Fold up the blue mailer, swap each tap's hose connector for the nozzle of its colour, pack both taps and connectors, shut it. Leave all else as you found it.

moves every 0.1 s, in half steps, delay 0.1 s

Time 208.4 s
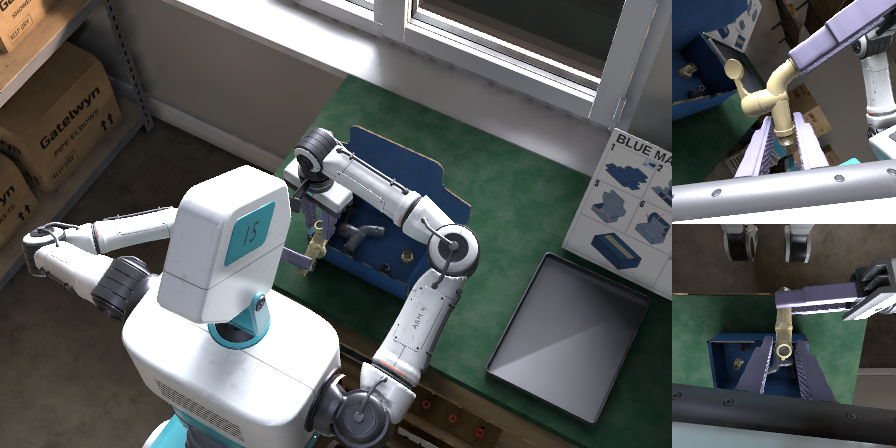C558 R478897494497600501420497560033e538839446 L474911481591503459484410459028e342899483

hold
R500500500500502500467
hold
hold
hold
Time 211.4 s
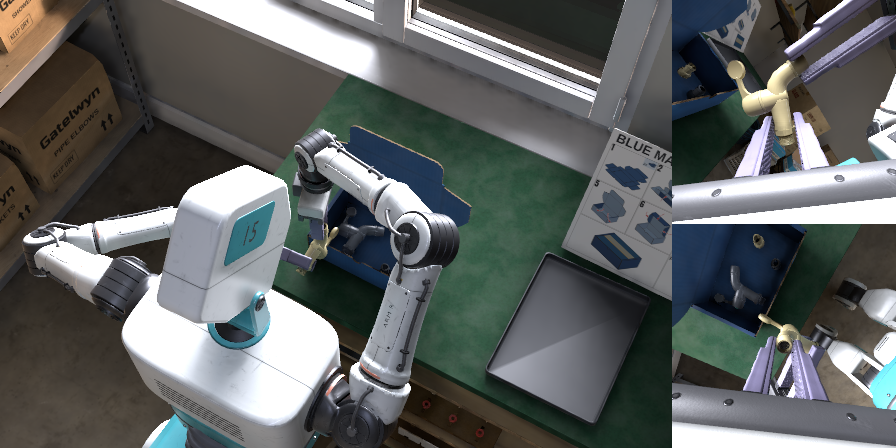C558 R478898493497600501474500404023e524810435 L474911481591503459484410460028e342900483

R501500502500504500500
hold
R500500500500500500518
hold
hold
hold
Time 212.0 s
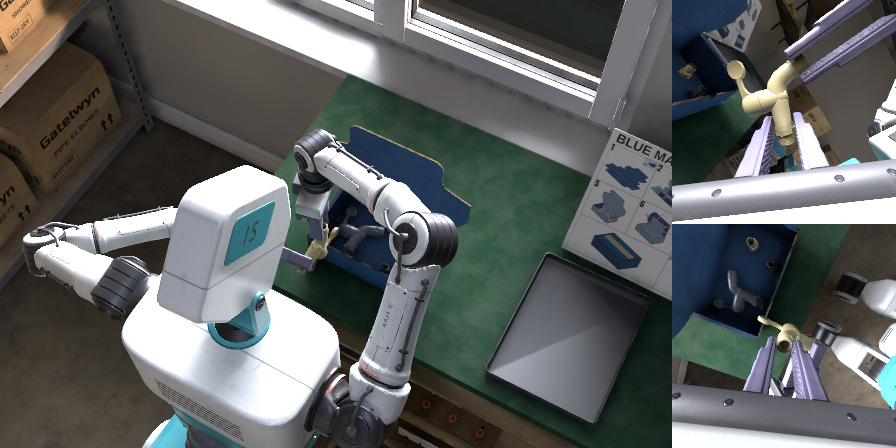C558 R478898494497600501472500404032e524810435 L474911481591503459484410459028e342899483

hold
hold
R500500500500500500504
hold
R503486498
R511462495
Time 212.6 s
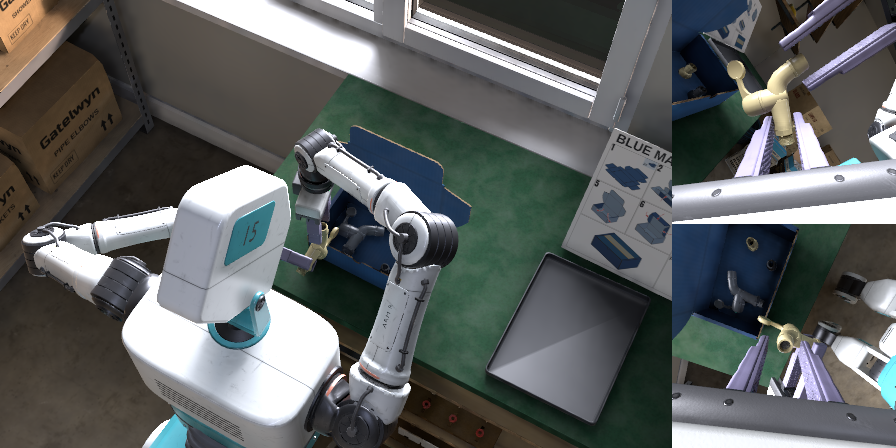C558 R478898493497600501472500404044e524810435 L474911481591503459485410459028e342899483

R522456486503486500500
R534474475505460504500e547492463
R549492469508444504500
R563498467508438504500
R572498470510438503500 L504502502512502506500
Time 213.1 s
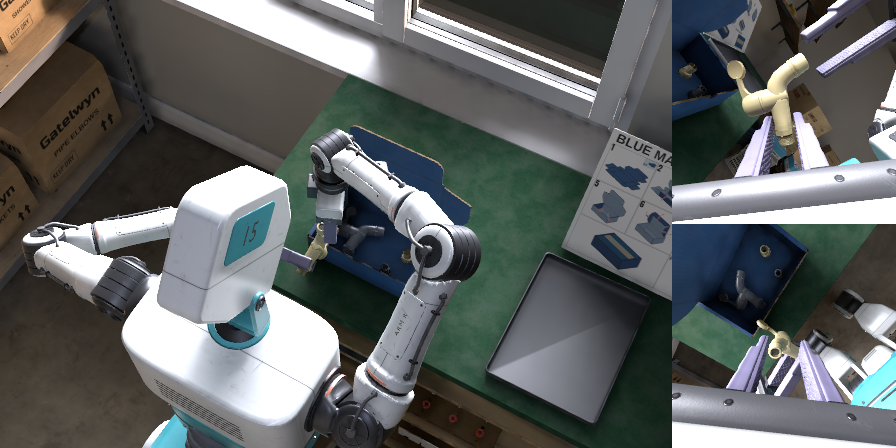C558 R486890489495600504498504400044e534808427 L474911481591503459485410459028e342899483

R578500478513438501500 L509506506531504519500
R582500483512438499500e572532446 L518506512545506529500
R589500483512440499500e565534443 L525504521549508531500
R592502483513440498500 L531502529549508531500
R589502483513438498500 L535502531549506531500
